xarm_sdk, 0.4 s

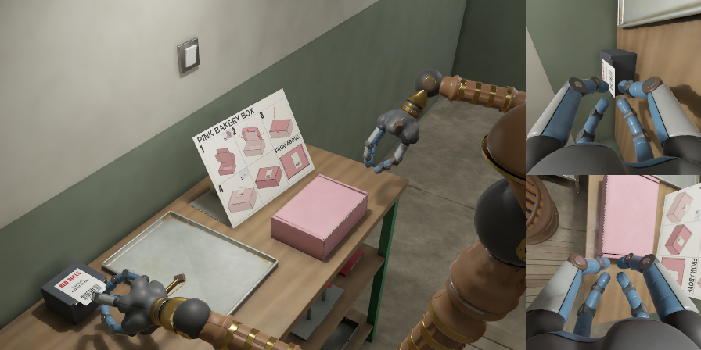R 694 -261 1005, 15 52 -84, 93 -37 -6, 24, tips 0 -22 179, 22 0 179, 0 21 179, -22 0 179. L 807 577 934, 91 25 -34, -5 -75 -66, 32, tips 0 26 179, 25 0 178, 0 -25 178, -25 0 178. Base. Camera -127 918 1936, 61 -55 -57, -66 -75 0
right.set_servo_cartesian([693.6, -261.1, 1005.4, -175.7, -32.4, 65.9])
right.set_gripper_position(103)
right.move_thumb(0.0, -21.7, 179.4)
right.move_index(21.8, -0.1, 178.7)
right.move_middle(0.1, 21.4, 178.8)
right.move_ring(-22.2, 0.3, 178.6)
left.set_servo_cartesian([807.4, 577.4, 934.1, -117.4, -41.6, -55.9])
left.set_gripper_position(138)
left.move_thumb(0.0, 25.7, 178.9)
left.move_index(25.1, 0.2, 178.5)
left.move_middle(0.1, -25.5, 178.5)
left.move_ring(-25.3, -0.2, 178.5)
base.move(0.0, 0.0, 0.0)

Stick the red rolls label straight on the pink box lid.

right.set_servo_cartesian([693.0, -261.5, 1005.8, -175.7, -32.4, 65.9])
right.move_thumb(0.0, -22.5, 178.9)
right.move_index(21.2, -0.1, 178.7)
right.move_ring(-22.1, 0.3, 178.7)
left.set_servo_cartesian([819.2, 578.4, 924.1, -113.1, -42.9, -58.7])
left.set_gripper_position(140)
left.move_thumb(0.0, 26.1, 179.1)
left.move_index(25.4, 0.2, 178.6)
left.move_middle(0.1, -25.9, 178.5)
left.move_ring(-25.6, -0.2, 178.6)
base.move(-0.1, -0.1, 0.0)
